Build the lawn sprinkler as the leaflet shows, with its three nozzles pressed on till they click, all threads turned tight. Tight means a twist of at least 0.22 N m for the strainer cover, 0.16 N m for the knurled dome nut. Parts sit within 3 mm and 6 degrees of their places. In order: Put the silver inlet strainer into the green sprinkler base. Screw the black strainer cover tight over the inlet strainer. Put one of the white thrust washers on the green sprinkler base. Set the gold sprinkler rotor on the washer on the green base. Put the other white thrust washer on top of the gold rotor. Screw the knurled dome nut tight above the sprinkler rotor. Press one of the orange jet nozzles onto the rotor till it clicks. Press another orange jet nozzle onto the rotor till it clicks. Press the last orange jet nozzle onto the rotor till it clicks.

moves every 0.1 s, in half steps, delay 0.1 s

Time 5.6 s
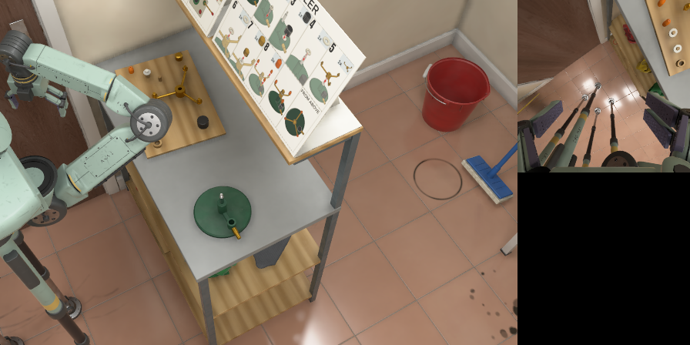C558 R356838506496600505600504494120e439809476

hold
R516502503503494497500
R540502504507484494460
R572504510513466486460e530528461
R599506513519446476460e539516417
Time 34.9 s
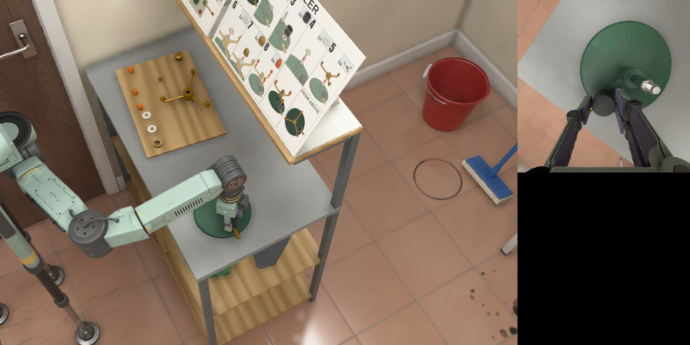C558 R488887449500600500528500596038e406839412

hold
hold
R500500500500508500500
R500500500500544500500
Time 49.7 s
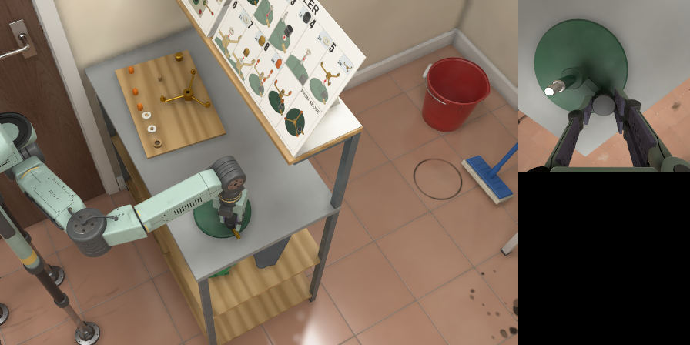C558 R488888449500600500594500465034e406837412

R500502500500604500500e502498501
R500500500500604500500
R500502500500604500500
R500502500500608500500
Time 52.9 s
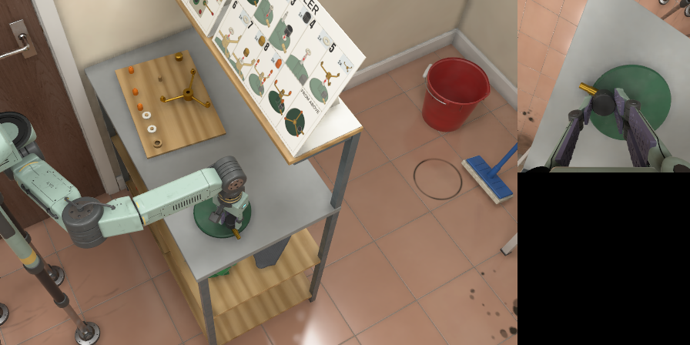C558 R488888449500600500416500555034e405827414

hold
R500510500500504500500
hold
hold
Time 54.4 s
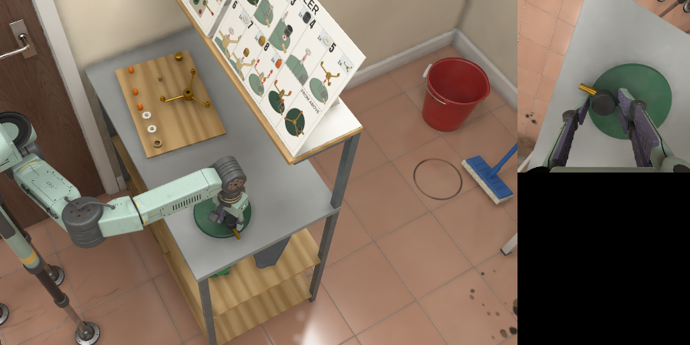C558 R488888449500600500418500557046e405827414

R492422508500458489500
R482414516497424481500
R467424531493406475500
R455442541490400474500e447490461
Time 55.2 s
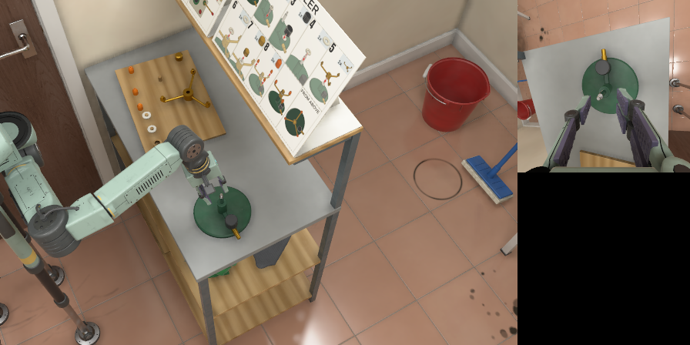C558 R475867461526596502414525455042e390820404

R452504544472402479500
R455508543468404479500
R455508543464404482500
R457508542462408483500
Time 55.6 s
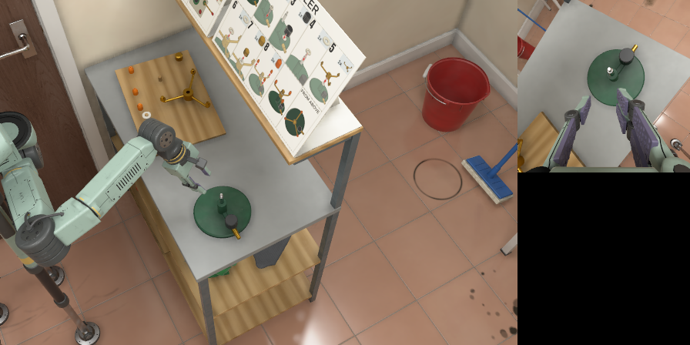C558 R465867470539592504468518407042e383823400

R460508541459408484500
R459510543456404487500
R459510543454406491500
R461508544454406491500
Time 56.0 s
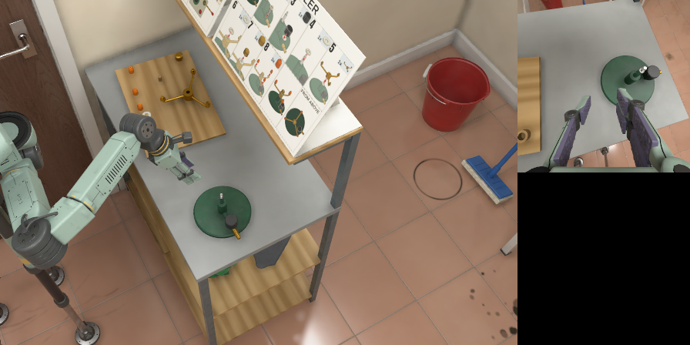C558 R457869478545589505533489406042e381824398

R463508545453408492500
R465508546451408496500
R464508547451406498500
R464508547453408501500
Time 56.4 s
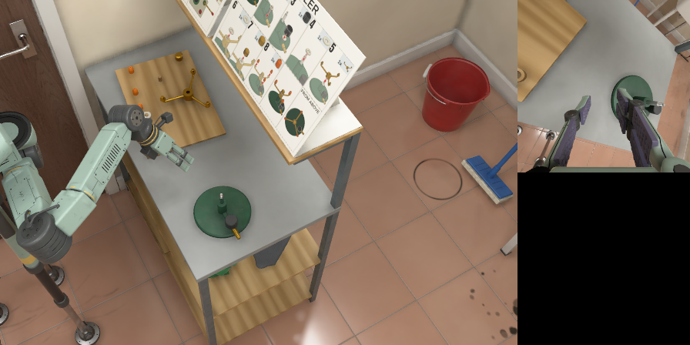C558 R449871487546589505580461453042e384821401

R463510549455406504500
R467510551456406507500
R467510551457406507500
R467510551458406510500
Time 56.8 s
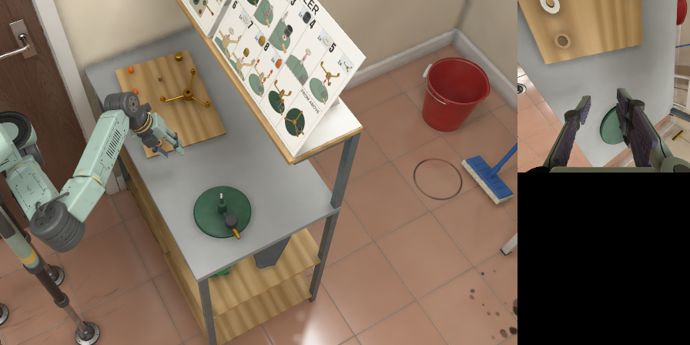C558 R442873498540592505588460526042e391818406

R468510553462404512500
R469510556465404515500
R467510560469402517500
R466512562472402518500
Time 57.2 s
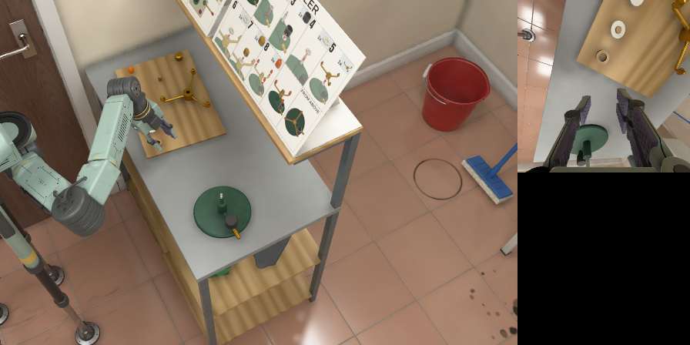C558 R435875509528596504551482584042e402817416

R465516563476402520500
R463520569480400522500
R461530573484402521500
R462540571488408521500
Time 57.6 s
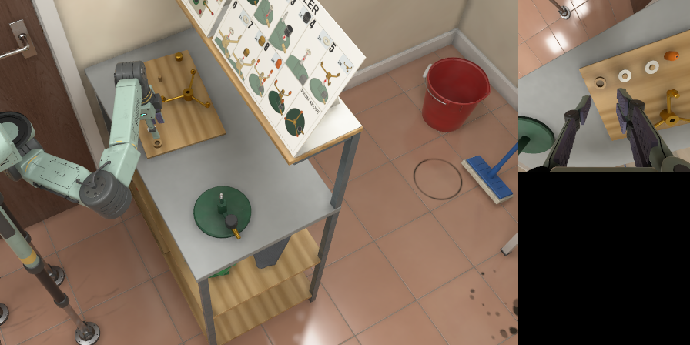C558 R428878522512599502486500599042e415821429

R469546554495426517500
R482542531497452512500
R493526510499478506500
R498510504
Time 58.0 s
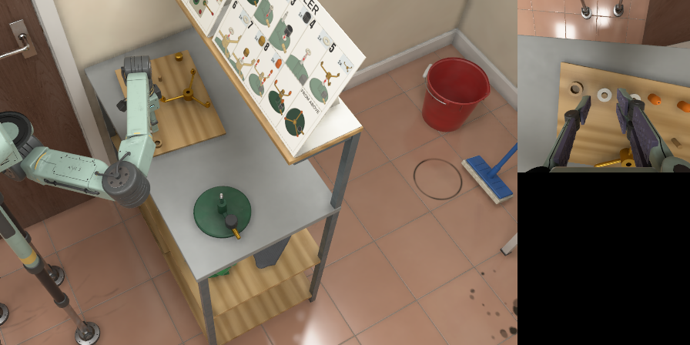C558 R423886531501600500445501583042e424830441

hold
hold
R501510498
R501520498
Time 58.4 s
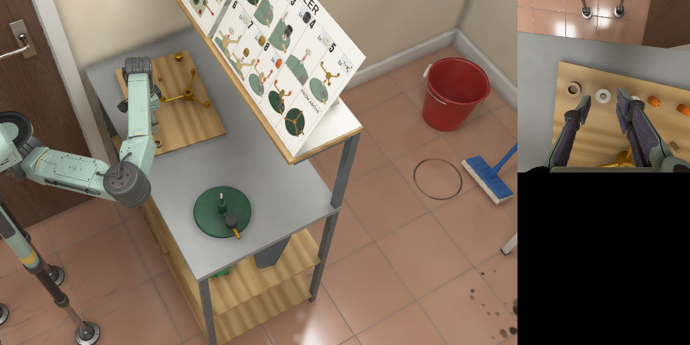C558 R422887532500600500442500582042e425831442

R501528498
R500524500
R498516499
R500504500
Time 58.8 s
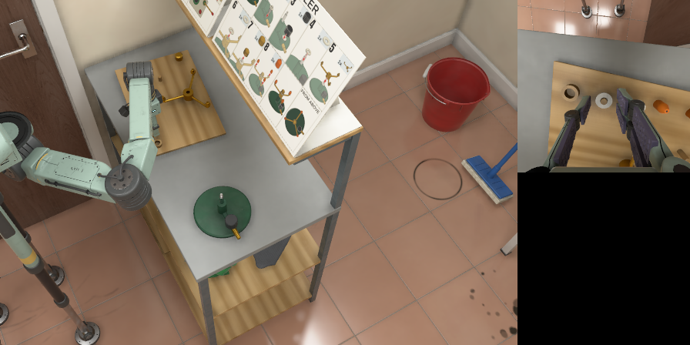C558 R422892532500600500442500582042e425833442

hold
R500500500500500500479
R500500500
hold
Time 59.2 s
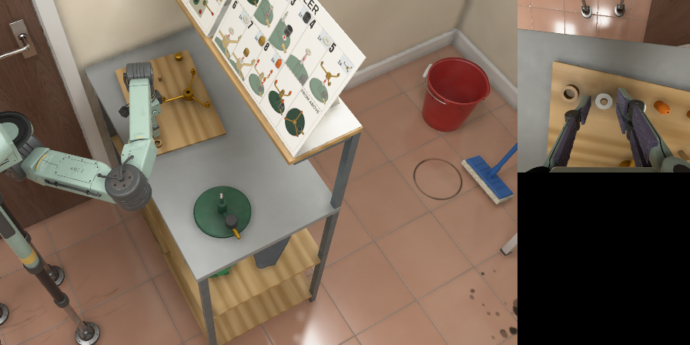C558 R422893532500600500442500582039e425833441

hold
hold
hold
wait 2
R502482496502500496500
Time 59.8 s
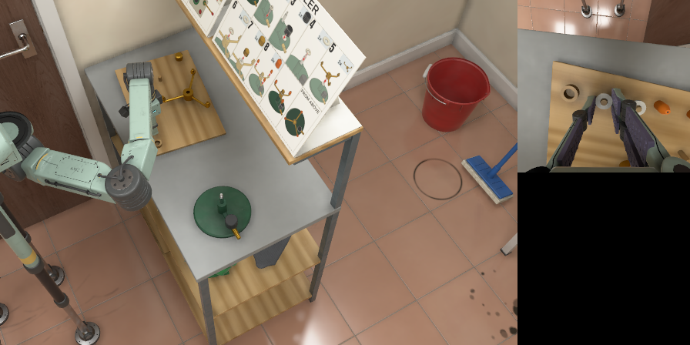C558 R422893532500600500442500582025e425833441

R509462491501502492500
R526452470503508484500
R543456451505512478500
R553464440508516471500
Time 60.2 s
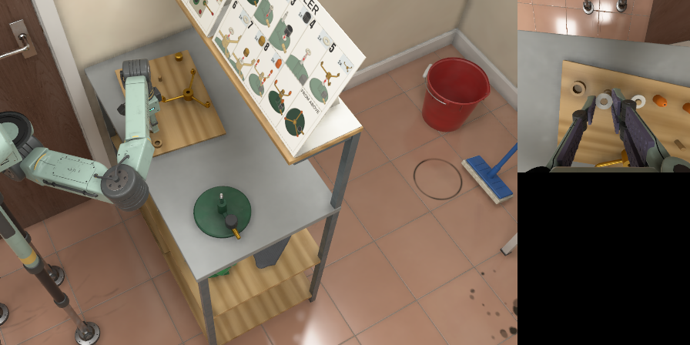C558 R425886529506600501444502583025e423830438

R554470437509516469500
R555476435510518467500
R557478436510520467500
R560480433513522471500
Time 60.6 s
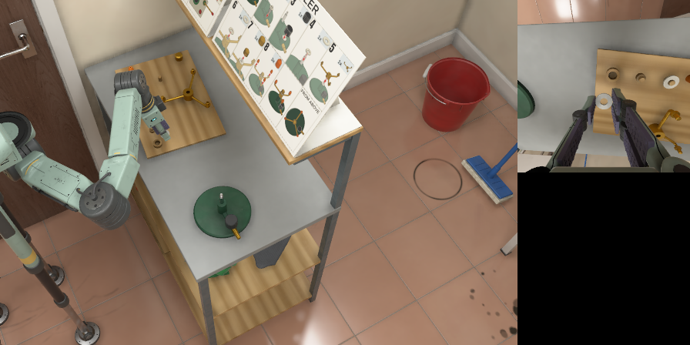C558 R436880516527596506455507589025e413827423

R564480425513524475500
R570478417514526484500e440532432
R571476413514528493500
R570478415512528507500
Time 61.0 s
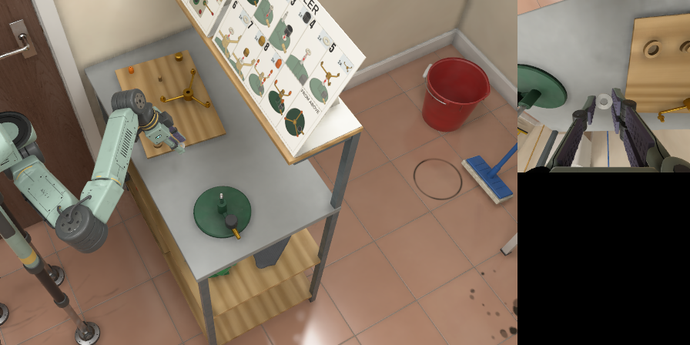C558 R449876502544590509472505596025e401831409

R567480418509526519500
R559482426503524528500
R553484429500522530500
R551484435499518532500
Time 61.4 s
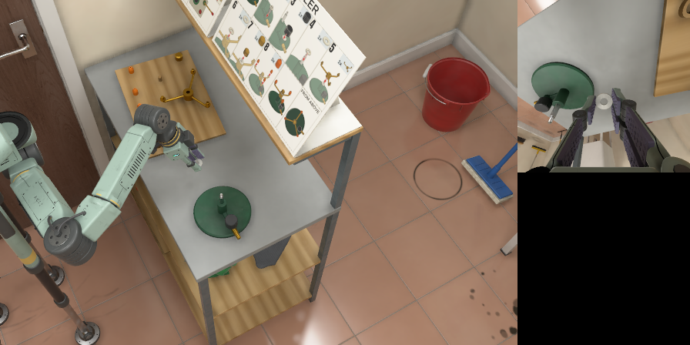C558 R462871484535594507490496599025e396833404

R551486435497518531500
R554488432496518533500
R555488430494516532500
R546494440494512524500
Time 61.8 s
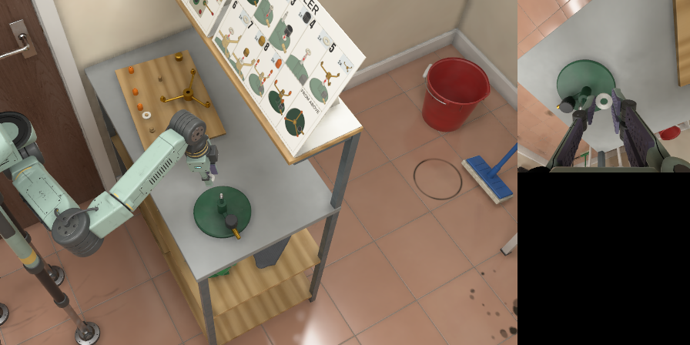C558 R472869473516599504502496600025e401830409

R535502456494508513500e518486523
R519504476498504505500e508488512
hold
R501500498
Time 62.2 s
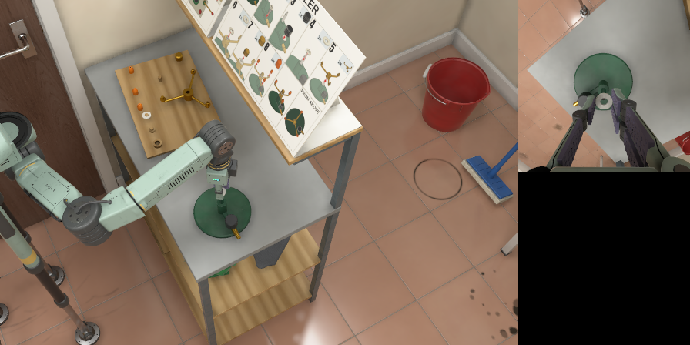C558 R481868461500600501511500599025e406827415

hold
hold
hold
R499510502
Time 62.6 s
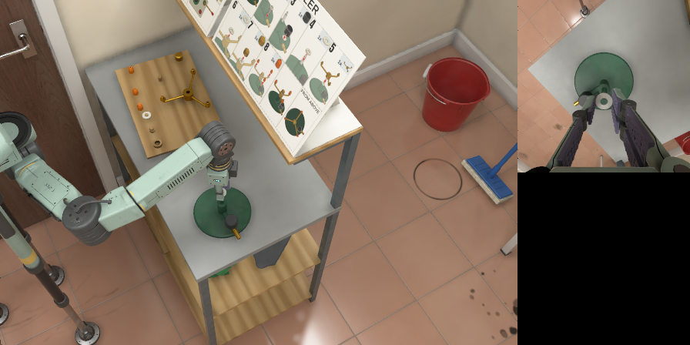C558 R481868461500600500511500599025e406827415

R499520502
R499524502
R500522500
R500524500
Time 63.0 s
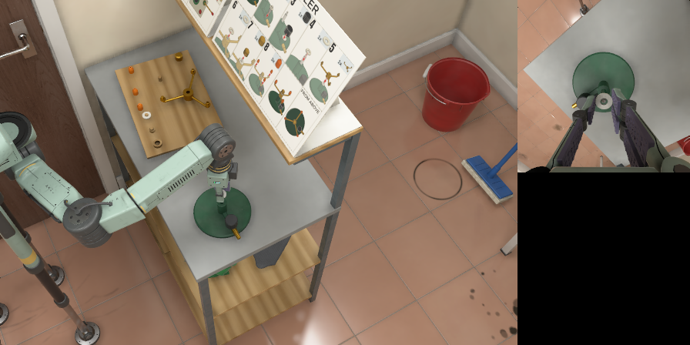C558 R481871461500600500511500599025e406829414

R500526500
R501528503
R500530500
R500532500
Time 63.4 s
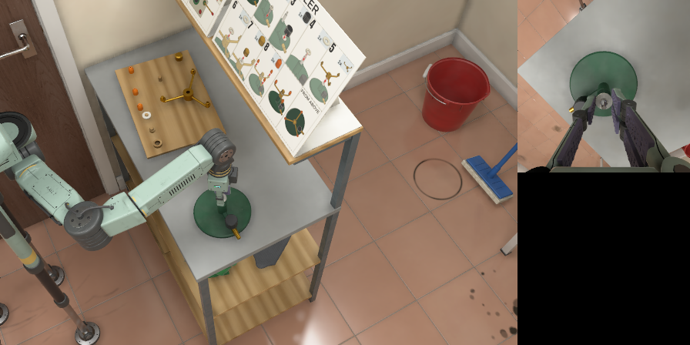C558 R481877461500600500511500599025e406831413

R500532500
R499520502
hold
hold
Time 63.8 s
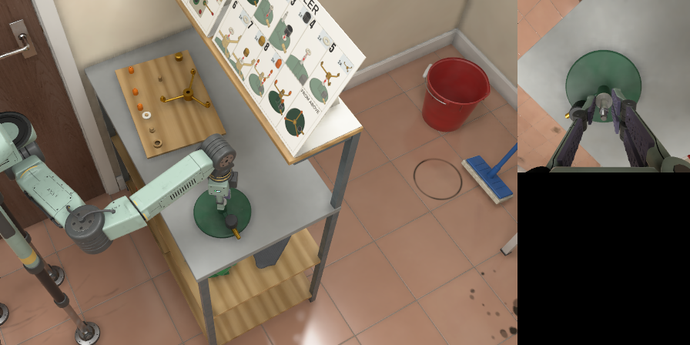C558 R480882461500600500511500599025e406834412

R500500500500500500513
hold
hold
hold
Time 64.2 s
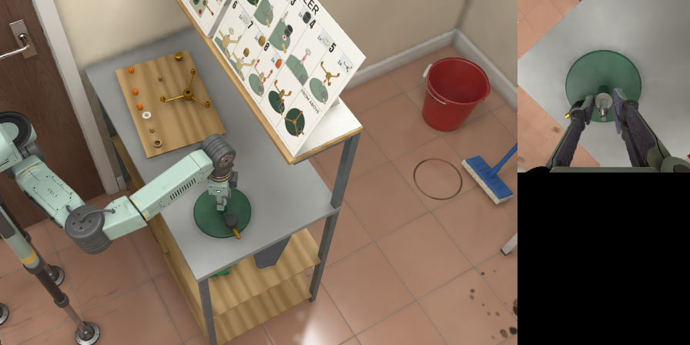C558 R480882461500600500511500599034e406834412

hold
hold
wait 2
R500476500
R501452503
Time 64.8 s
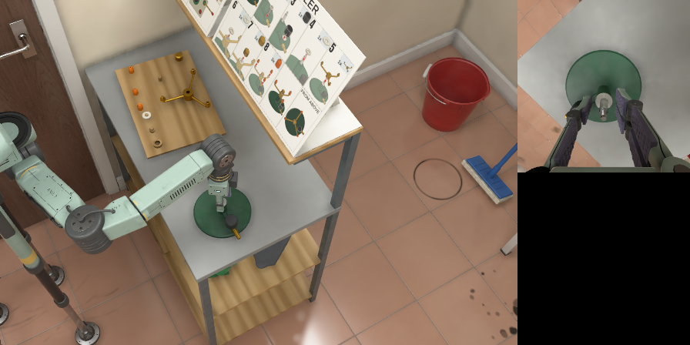C558 R480882461500600500511500599039e406834412

R498432510502498496500
R491432520503496493509
R480442550505494485500
R469462580506492481500
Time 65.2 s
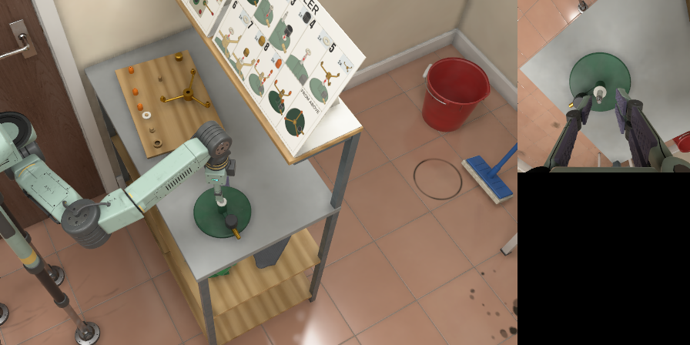C558 R480870463503600501509498600039e405829413

R460480600507488475500
R458494604508486471500
R456502610509486469500
R456506610507486468500
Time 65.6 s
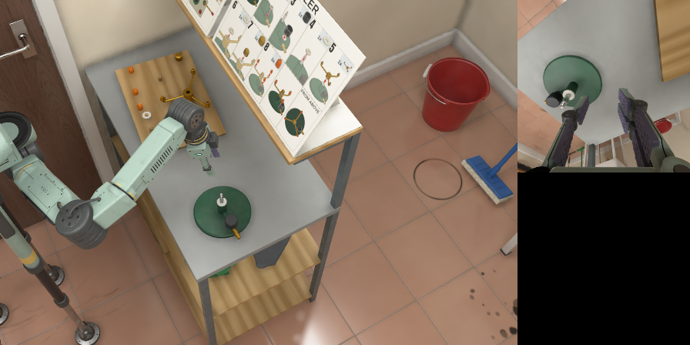C558 R473865482520598506501493600048e403827412

R455508611507484468500
R455508607506482472500
R456510610504482476500
R457510608500484480500
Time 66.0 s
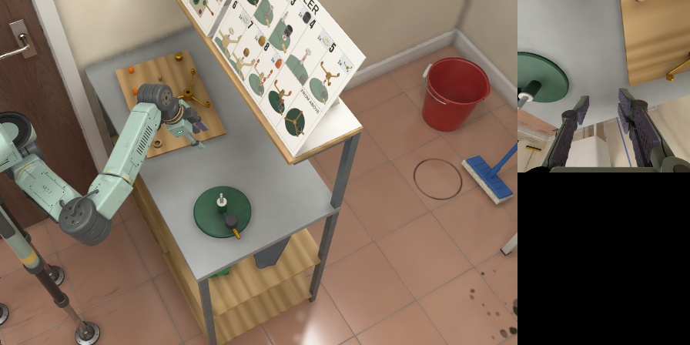C558 R463866504539591514488490599048e404826414

R455510607498484484500
R454508609497484488500
R454508609497484492500
R455510607495486496500
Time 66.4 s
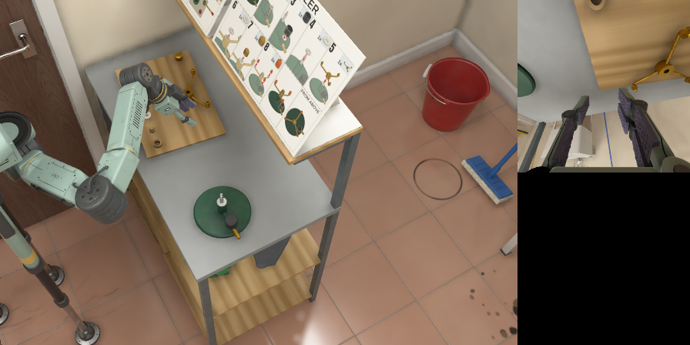C558 R453869529549585518475494597048e413822426

R455512607496486498500e554504600
R455516607495486502500e557526608
R462528601495488502500e547526606
R466538597495490502500
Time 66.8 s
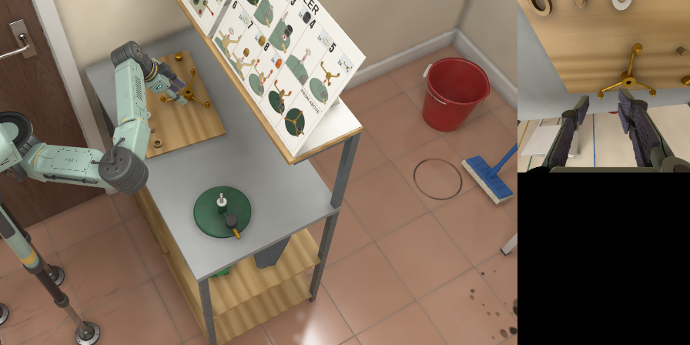C558 R444871551547586519466498594048e424821446

R480542570497494501500
R493540541500496500500
R501528513
R500512504500498500500
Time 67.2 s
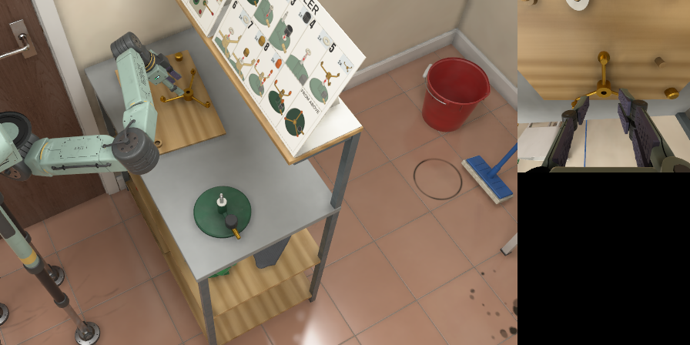C558 R441880563547586519462500593048e429824462

R500500500
hold
R503502499
R510514502
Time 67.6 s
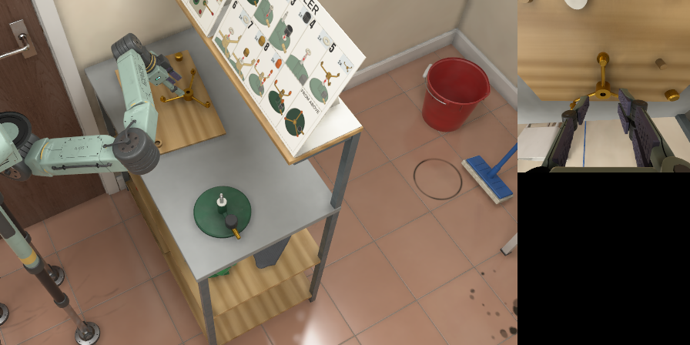C558 R441880563546587519462500592048e429824463

R520528504
R524536506
R519536506
R516534507
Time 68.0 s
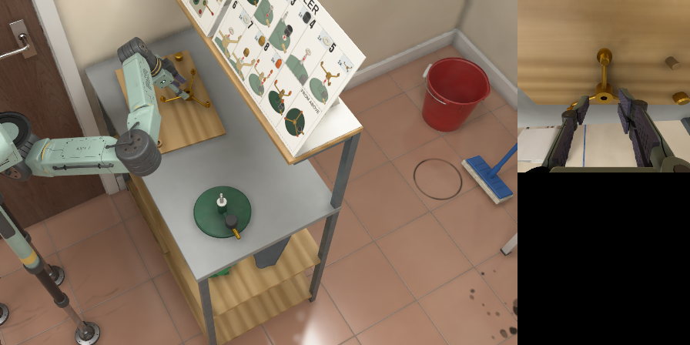C558 R444886564546587519462500592048e430827463

R516530507
R512520503
hold
hold
